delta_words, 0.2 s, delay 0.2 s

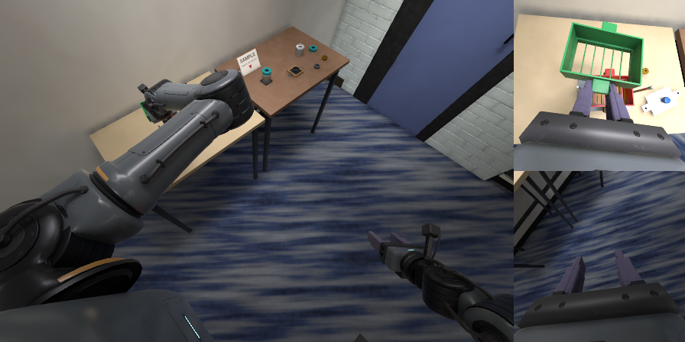R 363 605 92, 5 81 58, 100 0 -8, 54. L -384 643 589, -34 77 54, 84 0 53, 27. Base. Head 46 63. Camera 871, 0 89 45, 100 0 0

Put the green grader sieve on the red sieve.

R right 0 L right 65 down 28 near 10 ccw 7 close 27 B500500500
